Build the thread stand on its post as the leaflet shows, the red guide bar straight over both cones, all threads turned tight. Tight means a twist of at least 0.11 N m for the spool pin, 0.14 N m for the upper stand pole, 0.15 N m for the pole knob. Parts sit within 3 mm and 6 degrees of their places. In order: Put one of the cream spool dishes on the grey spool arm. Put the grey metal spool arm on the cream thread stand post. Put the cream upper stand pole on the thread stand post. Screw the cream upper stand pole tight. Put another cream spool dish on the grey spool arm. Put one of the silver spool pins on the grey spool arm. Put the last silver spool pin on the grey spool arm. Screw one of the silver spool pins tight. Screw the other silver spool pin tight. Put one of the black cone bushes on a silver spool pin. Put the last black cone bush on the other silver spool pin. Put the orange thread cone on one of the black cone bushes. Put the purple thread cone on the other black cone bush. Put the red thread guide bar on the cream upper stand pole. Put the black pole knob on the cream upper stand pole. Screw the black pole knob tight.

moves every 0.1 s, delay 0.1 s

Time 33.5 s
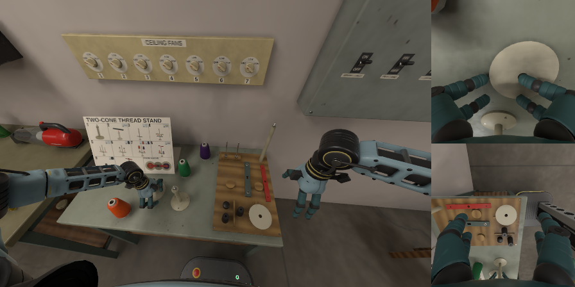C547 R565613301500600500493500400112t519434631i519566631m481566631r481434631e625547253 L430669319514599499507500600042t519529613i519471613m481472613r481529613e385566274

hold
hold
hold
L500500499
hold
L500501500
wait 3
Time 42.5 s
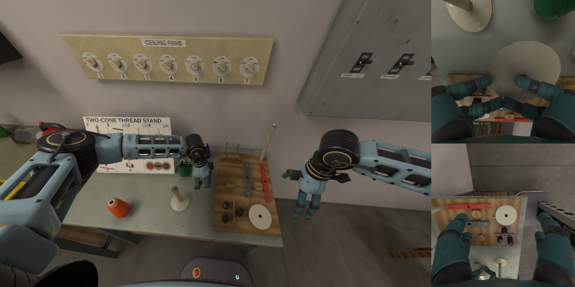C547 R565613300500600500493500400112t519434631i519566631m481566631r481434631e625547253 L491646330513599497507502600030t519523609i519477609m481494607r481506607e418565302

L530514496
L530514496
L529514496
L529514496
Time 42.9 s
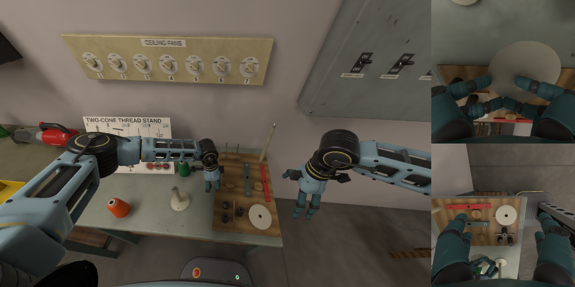C547 R565613300500600500493500400112t519434631i519566631m481566631r481434631e625547253 L501651329513599496507503600030t519523609i519477609m481494607r481506607e428569304

L530514496
L530514496
L529514496
L525514496
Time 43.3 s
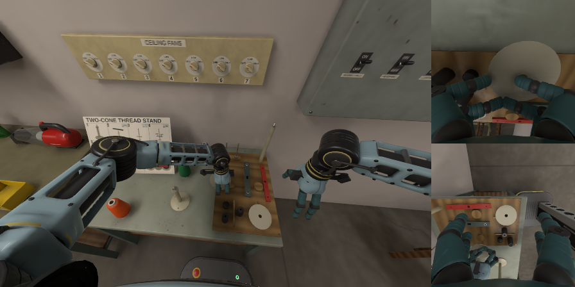C547 R565613300500600500493500400112t519434631i519566631m481566631r481434631e625547253 L511656328513599496507503600030t519523609i519477609m481494607r481506607e438573304

L521514497
L518514497
L516513498
L511509498500500500500
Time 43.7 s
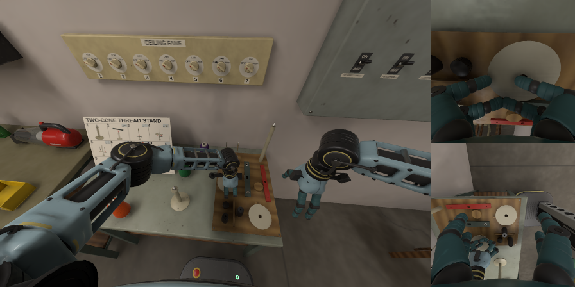C547 R565613300500600500493500400112t519434631i519566631m481566631r481434631e624547253 L520661327513599496507503600030t519523609i519477609m481494607r481506607e447577303

hold
hold
hold
hold
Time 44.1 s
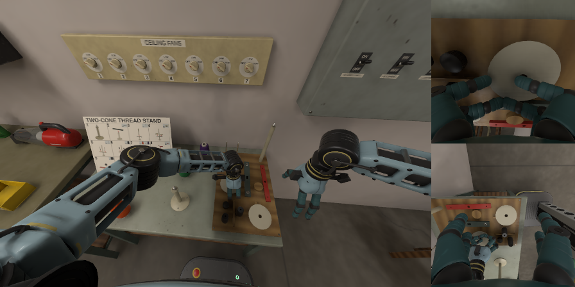C547 R565613300500600500493500400112t519434631i519566631m481566631r481434631e624547253 L522664327512599496507503600030t519523609i519477609m481494607r481506607e451578301

hold
L499499499
L498499499
hold
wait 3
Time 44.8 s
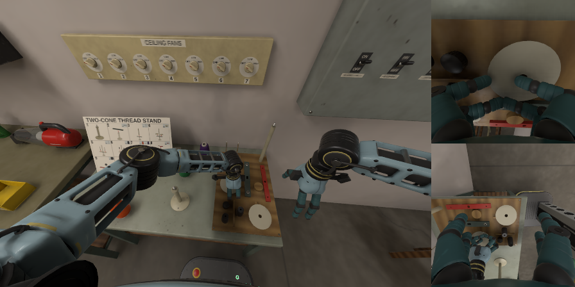C547 R565613300500600500493500400112t519434631i519566631m481566631r481434631e624547253 L522664327513599496507503600030t519523609i519477609m481494607r481506607e450578302

L498501499
L498504498
L497505498
L498504499
hold
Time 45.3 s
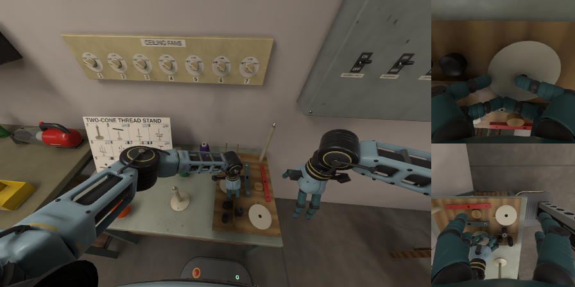C547 R565613300500600500493500400112t519434631i519566631m481566631r481434631e624547253 L522665326513599496507503600030t519523609i519477609m481494607r481506607e450579301

hold
Lt500493498i500512492
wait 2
L499500498t500497499i500507497m500503498r500497498
Lt500500499i500501500m500500501r500499500
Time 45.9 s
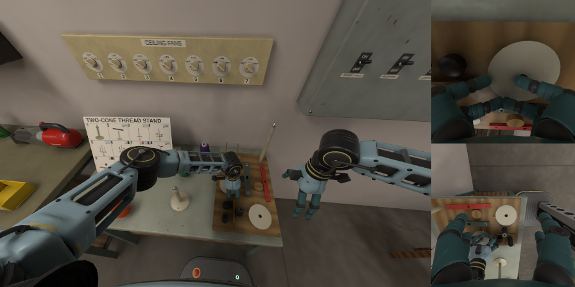C547 R565613300500600500493500400112t519434631i519566631m481566631r481434631e624547253 L522665327513599497507503600030t519523609i519477609m481494607r481506607e450579301

L499500497t500502500i500498500m500498500r500502500
L499499497t500503501i500497501m500496499r500504499
Lt500509506i500491506m500484500r500516500
L499498498t500510508i500495504m500482503r500518503
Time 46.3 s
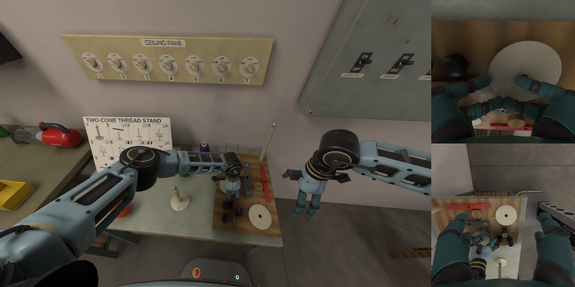C547 R565613300500600500493500400112t519434631i519566631m481566631r481434631e624547253 L522665326513599496507503600034t519525609i519475610m481492607r481508607e450579301

L499499498t500510508i500499501m500484504r500516504
L499500498t500510506
L499502498
L499502498t500509504
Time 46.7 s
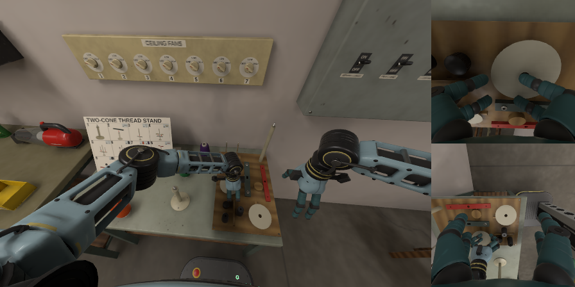C547 R565613301500600500493500400112t519434631i519566631m481566631r481434631e625547254 L522664326512599497507502600042t519531616i519472612m481475611r481525611e450579302

L499499499m500499500r500501500
L499493499t500508503m500499500r500501500
L499477500
L499460499t500503500
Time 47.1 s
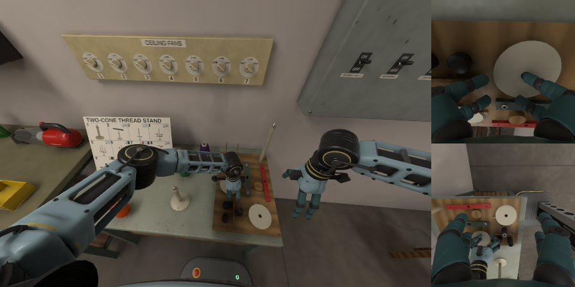C547 R565613301500600500493500400112t519434631i519566631m481566631r481434631e624547254 L522663325512599497507502600048t519536618i519473612m481474611r481526611e449578302

L499454499t500492494
L498460498t500490492
L499475499t500491493
L499488499
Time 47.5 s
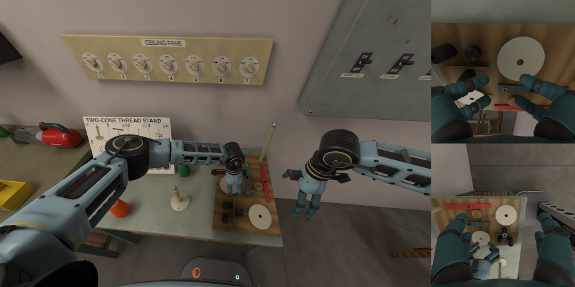C547 R565613300500600500493500400112t519434631i519566631m481566631r481434631e624547253 L522649325513599497507502600041t519529613i519473612m481473611r481527611e445571305

hold
hold
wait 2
Lt500505506i500495506m500495506r500505506
Lt500517516i500483516m500483516r500517516
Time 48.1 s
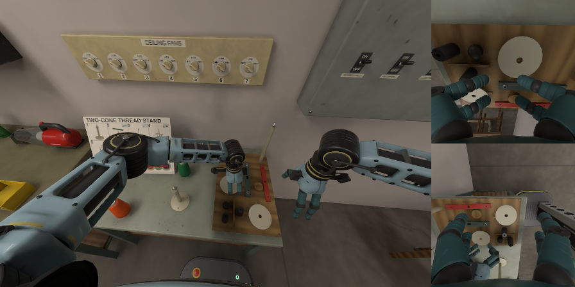C547 R565613300500600500493500400112t519434631i519566631m481566631r481434631e624547253 L522648325513599496507503600038t519527611i519473612m481473611r481527611e445570305

Lt500530519i500470519m500469519r500531519
Lt500533513i500470514m500469515r500531515
Lt500522505i500479507m500479507r500521507
Lt500511500i500486501m500486501r500514501
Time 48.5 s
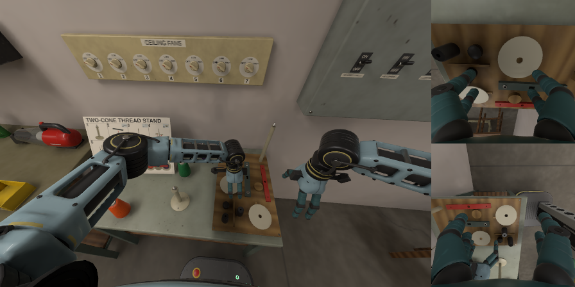C547 R565613300500600500493500400112t519434631i519566631m481566631r481434631e624547253 L522648325513599496507503600100t519559631i519444631m481444631r481556631e445570305

Lt500504500m500493500r500507500
hold
L498500501501502501500t500495500i500504500m500504500r500496500
L495502509502515503500t500490503i500514504m500514504r500486504
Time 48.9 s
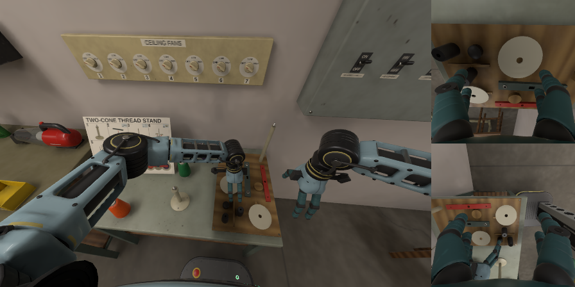C547 R565613300500600500493500400112t519434631i519566631m481566631r481434631e624547253 L522648325513599496507503600112t519566631i519434631m481434631r481566631e445570305

L492505517503529506500t500495500i500505500m500504500r500496500
L490507523505539508500t500490502i500516503m500515503r500485503
L489508524506540508500t500479502i500532501m500532501r500468501
L491505518505529506500t500497500i500504500m500504500r500496500
